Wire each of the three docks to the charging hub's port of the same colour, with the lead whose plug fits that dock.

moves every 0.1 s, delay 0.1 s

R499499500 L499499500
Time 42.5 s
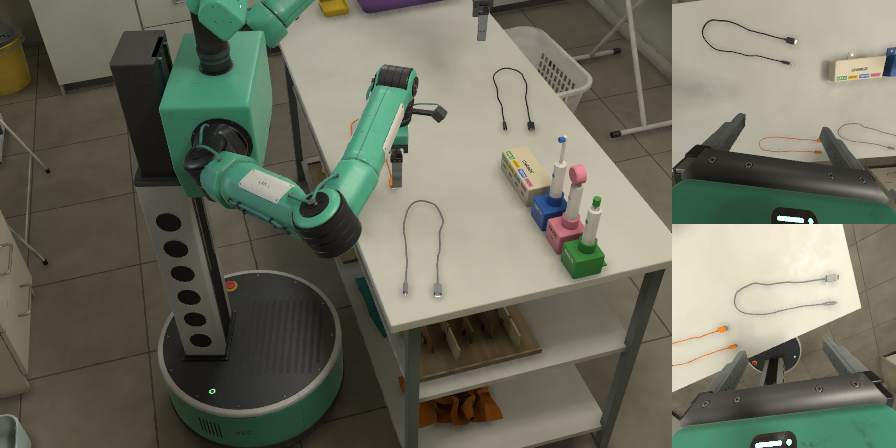C543 R514780589500600500496500400110e478740505 L572757697500600500497500400110e495717749

B500499497
B500495488
B499491475
B499486463
B498481452
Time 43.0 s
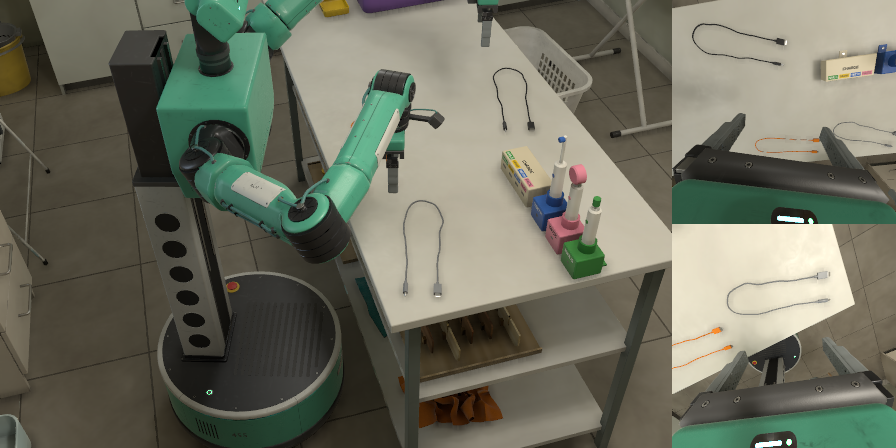C543 R510780579499600499490499401110e468740497 L575757683500600499490499400110e502717739

B498477443
L498499499 B497475434
B497473428
B497471422
B497469419
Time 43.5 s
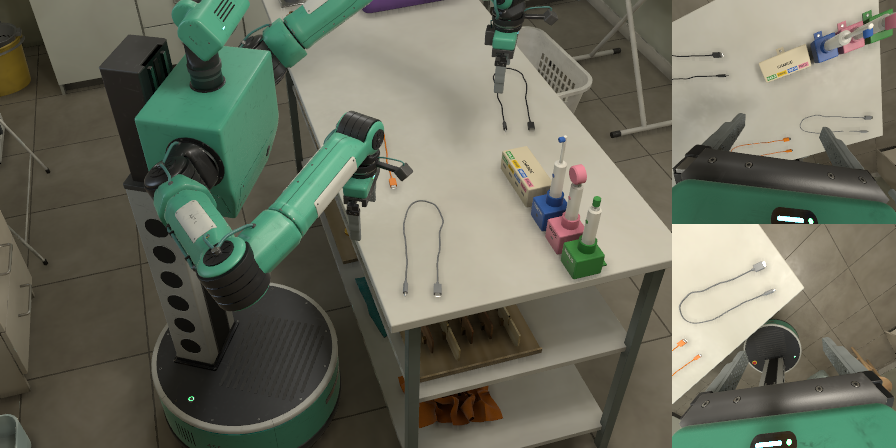C543 R489780541499600500466499406110e428740472 L577757627500600500466500406110e519717699

B496469419
B496470421
B497472426
B497474431
B497476438
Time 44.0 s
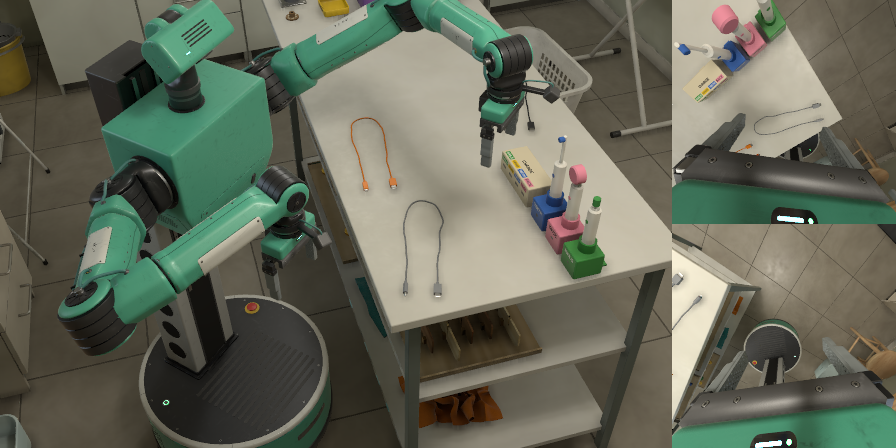C543 R454780505500600500442500419110e377740456 L562757563500600500442500419110e527717649

B498480447
B499484458
B499489469
B500494483
hold
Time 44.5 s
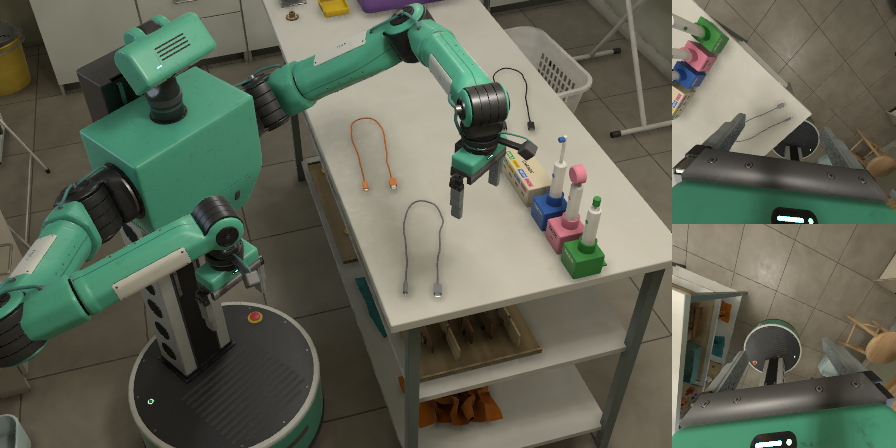C543 R432780491500600500431500428110e350740454 L548757534500600500431500428110e525717624

hold
hold
hold
hold
hold
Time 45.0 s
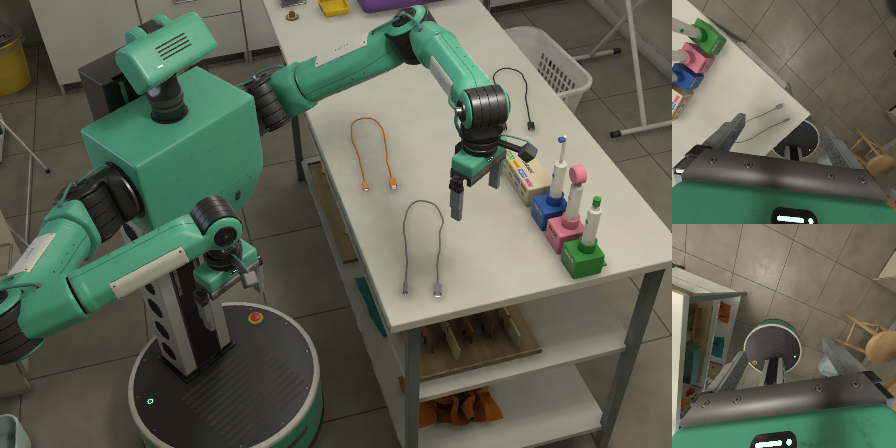C543 R433780491499600500431500428110e350740453 L548757534500600500431500428110e525717623

L498500500499499501500
L495501497497499503500
L491502493495498505500
L486503489493496508500e502504499
L481503486491495511500e503505500
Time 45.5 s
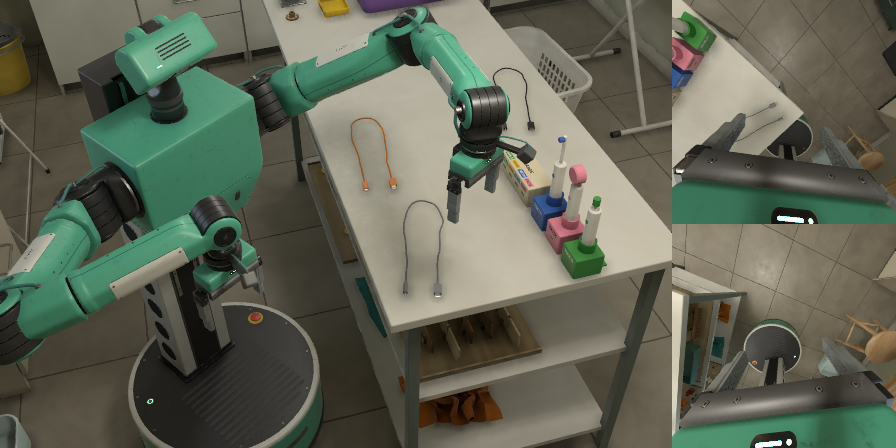C543 R433780491499600500431500428110e350740453 L545758531493600493434490426110e526718624

L477501483489493513500e504507502
L474499480487491516500e506510502
L471496477486489520500e506510503
L468490476486487524500e507511504
L466484475486485527500e508513505
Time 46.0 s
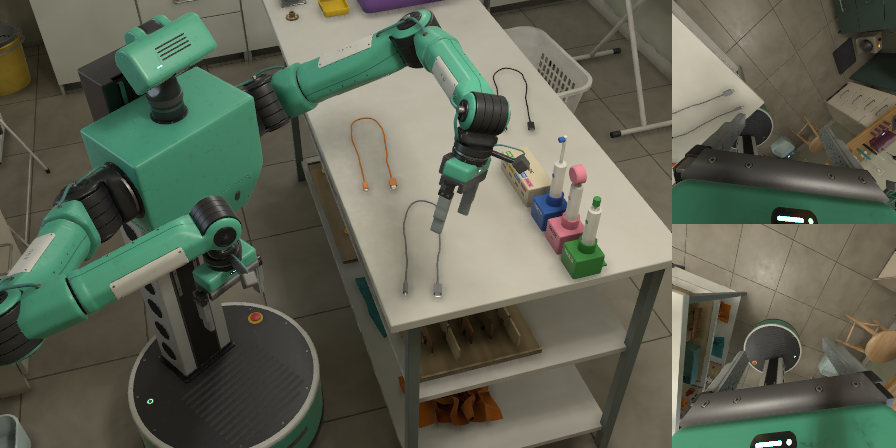C543 R433780491499600500431500428110e350740453 L532757519467589467456455422110e529722627

L467478474486483531500e508515506
L470470474487482535500e508516505
L476463476489480539500e508516507
L482456478491478543500e508516509
L491453482494478546500e508518510
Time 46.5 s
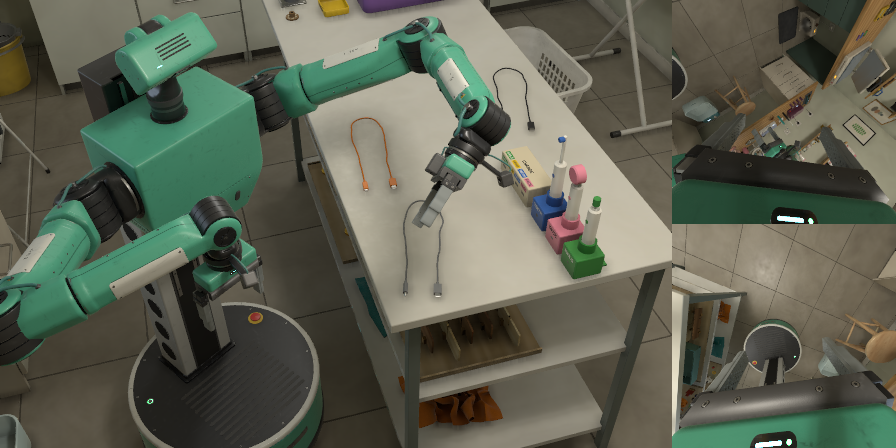C543 R433780491499600500431500428110e350740453 L518741505440546434522430432110e532729632

L502450485496478550500e508519511
L514451488498478553500e508518511
L524456489501478556500e507517511
L532464489504478557500e506515509
L534477488508479556500e504511505
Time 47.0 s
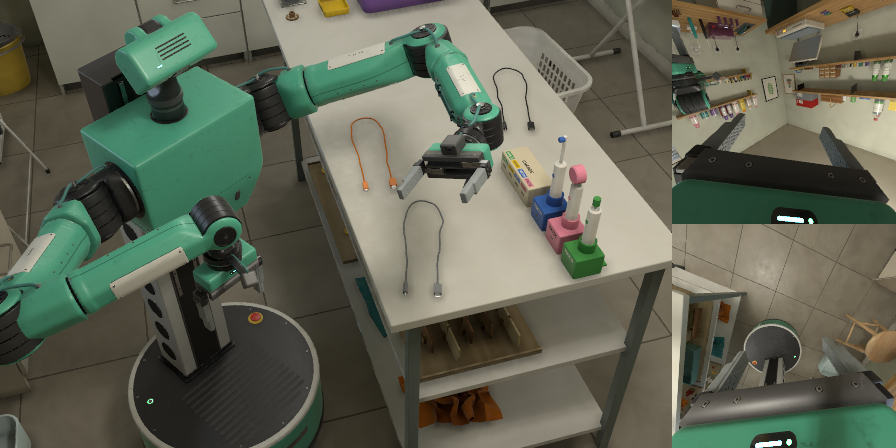C543 R433780491499600500431499428110e350740453 L527718498457490410590487458110e535736638

L533491487510480553500e502507502
L530507486513480550500e501504499
L526521488516481548500e500501497
L521533492518481547500e500500497
L515545498520482545500e500500497
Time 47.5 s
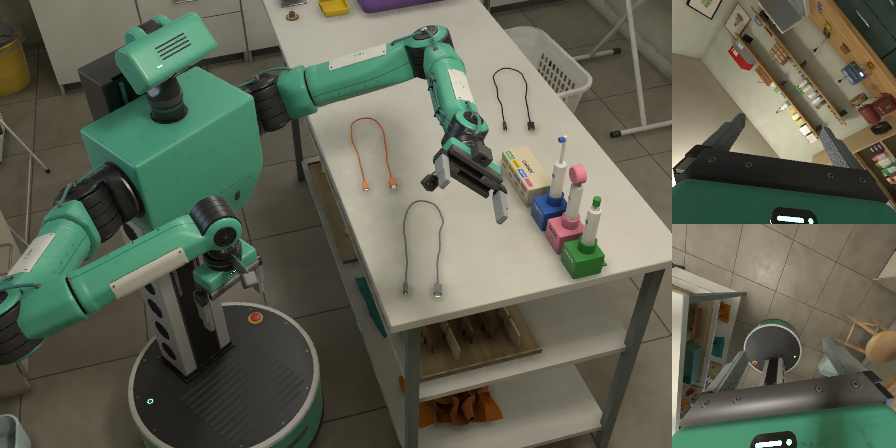C543 R433780491499600500431500428110e350740453 L543724492503493400569573497110e536737639

L510556506522482544500e500500499
L508570515524480546500e501503502
L507581527524478548500e502507505
L506590538524476549500e503511510
L504590546523474547500
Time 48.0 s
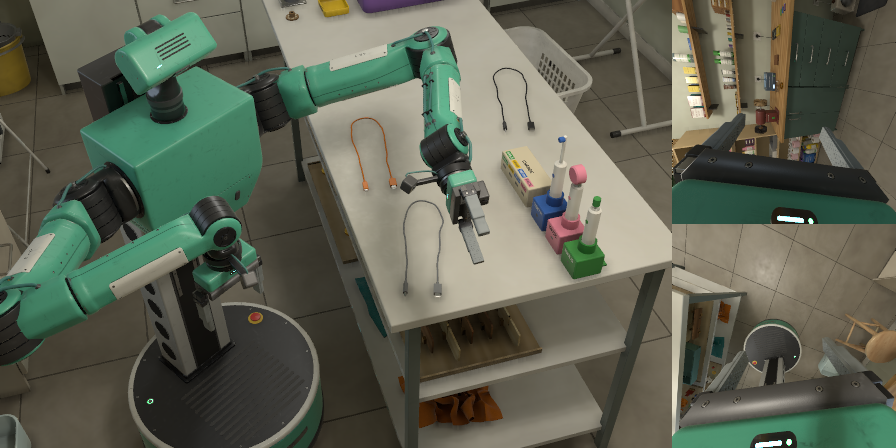C543 R433780491499600500431500428110e350740453 L547762502523544413483590541110e537741643

L501583550521474542500
L496575551519474537500
L492565550518475532500
L489557548518476528500
L487548545517479524500
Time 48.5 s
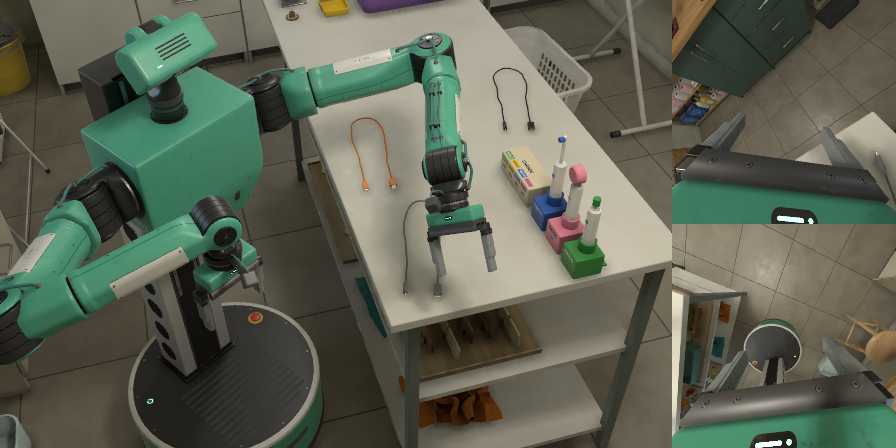C543 R433780491499600500431500428110e350740453 L544800527514581443417541538110e538750652

L487541542516480520500
L487532537514483517500
L487526532512486514500
L488519527510489511500
L491514521508491508500
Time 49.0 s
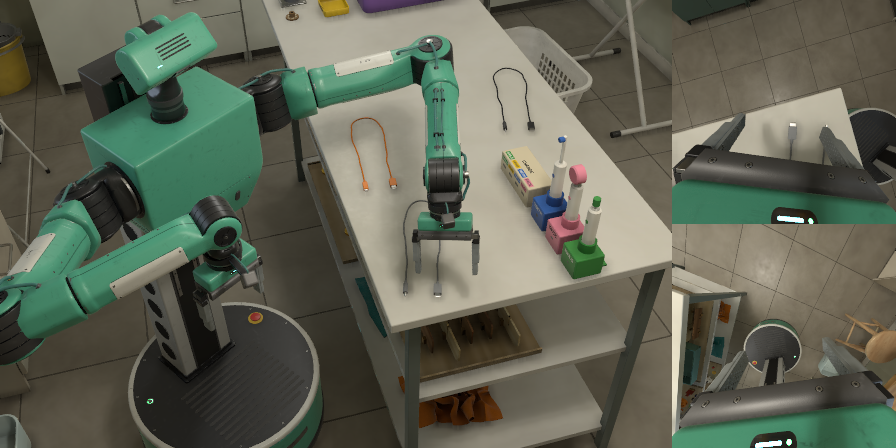C543 R433780491499600500431499428110e350740453 L537817546500594466401506516110e538754657

L493509515506494505500
L496505508503497502500
L498501503501499501500
hold
L499498500500500500500
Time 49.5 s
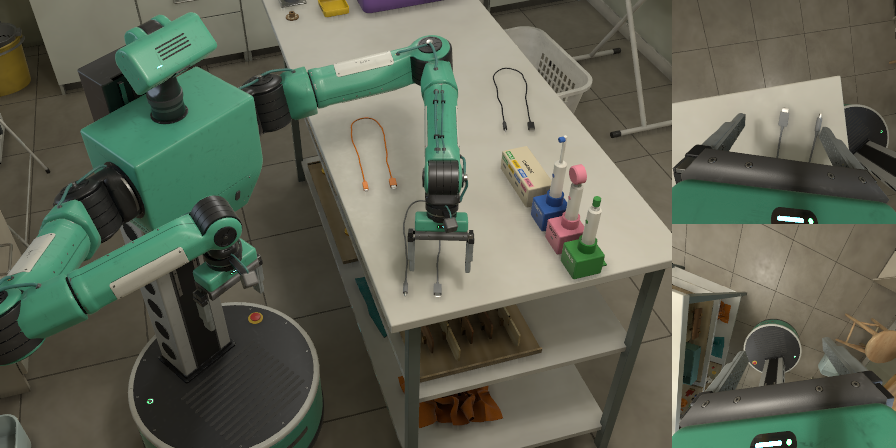C543 R433780491499600500431499428110e350740453 L535820550497596471400500510110e538755658

hold
L499501500500500500460
L498508500500500500460
L498518500500500499460
L498528500500500499460
L497532501500500500461
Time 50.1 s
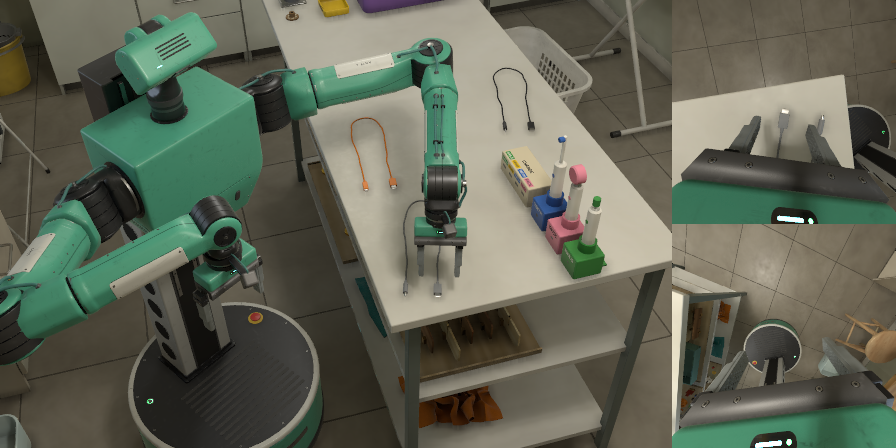C543 R433780491499600500431499428110e350740453 L535827549497596471400500510046e538758657

L498525501
L499517501
L499510501
L499508501
L500505500
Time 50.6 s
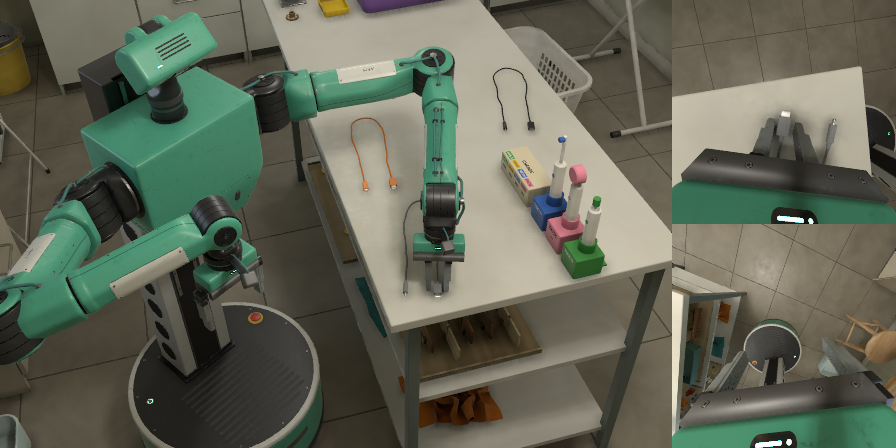C543 R433780491499600500431499428110e350740453 L534836549497596471400500510028e539762656

hold
hold
hold
L500503500
L500501500500500500472
hold
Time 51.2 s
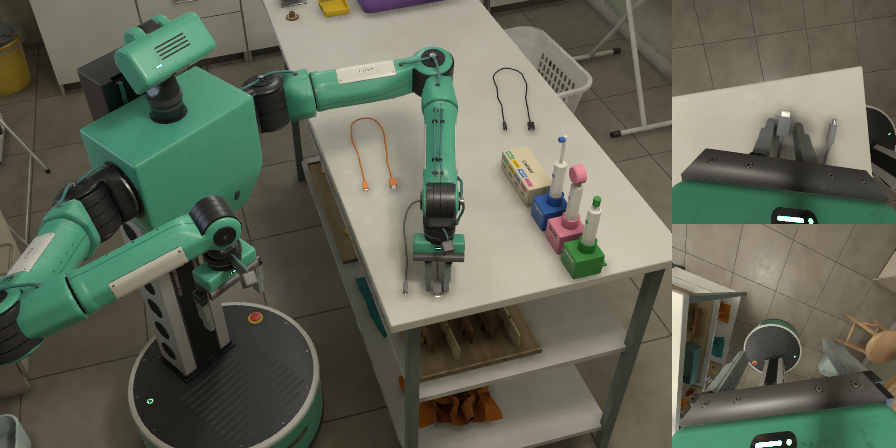C543 R433780491499600500431500428110e350740453 L534836549497596471400500510028e539762656

hold
L499501501
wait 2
L499494501
L499486501500499500500
L500477502500494500500
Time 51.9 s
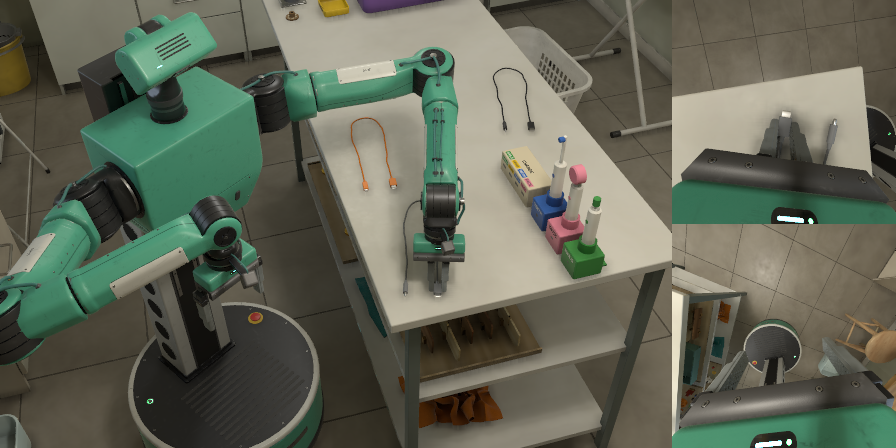C543 R433780491499600500431499428110e350740453 L535835549497596471400500509017e539761657

L502473506500489500500e498486506
L506473514500485499500e497487513
L510478522500482500500
L514485527500480500500
L516492530500480500500
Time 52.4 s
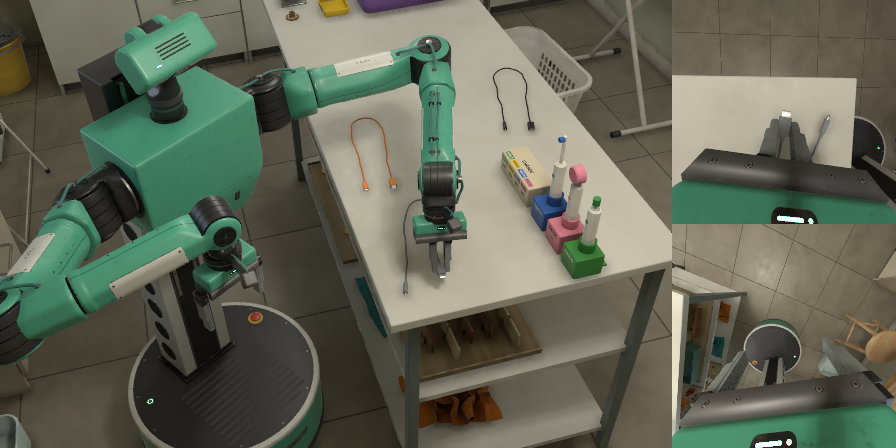C543 R433780491499600500431500428110e350740453 L538823556505596471401500485017e536757666

L515496530500481500500
L515498531500481500500
L515499531501480500500
L516499531501480500500
L516500531500481500500e491501522
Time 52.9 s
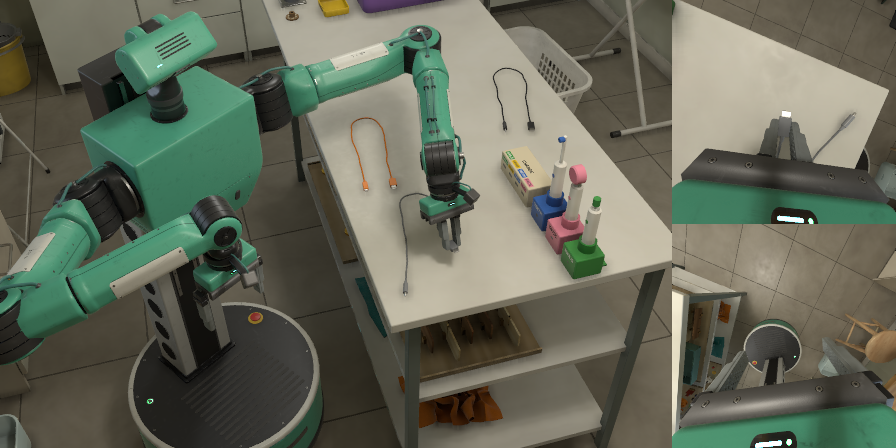C543 R433780491499600500431499428110e350740453 L546822572514596475413500451017e532759680

L515500531500481500500
L515500531500480499500
L515500531501480499500
L515500531501481500500
L515499531500481500500
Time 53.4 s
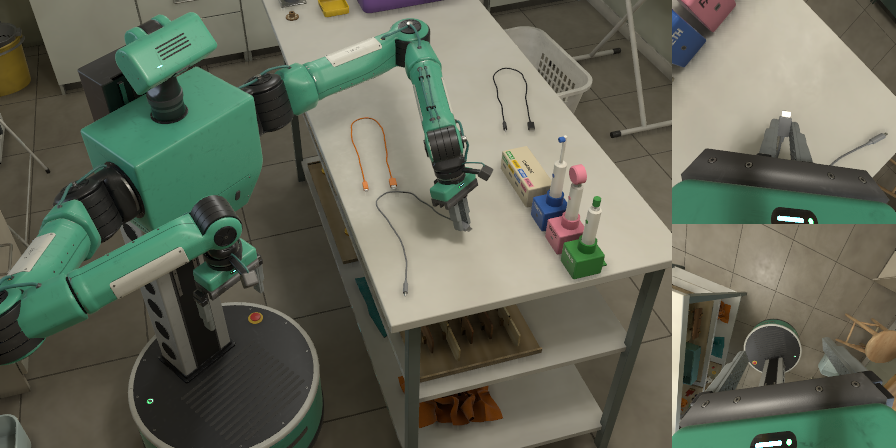C543 R433780492499600500431499428110e350740453 L554823589523596482436500424017e526761692

L515499531500481500500
L515500531500480500500
L515500530500481500500
L515500531500481499500
L515500531501480500500
